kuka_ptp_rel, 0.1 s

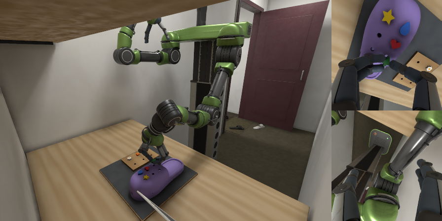R joints 9 85 125 -36 112 34, 257 -184 1458, -15 3 -99, 40 -91 -9, 126, tips 0 -75 146, 12 74 147, -12 74 147. L joints 3 34 81 38 -98 118, 671 189 945, 0 1 -100, 35 -94 -1, 8, tips 0 14 129, 12 -11 131, -12 -12 130. Torso joints 610. Base. Camera 1041 591 1364, -70 -63 -34, -67 75 -1

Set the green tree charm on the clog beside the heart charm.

L: PTP_REL {A1 0.02, A2 -0.14, A3 -0.27, A4 -0.03, A5 0.31, A6 -0.27}
L: GRIP(5.6)
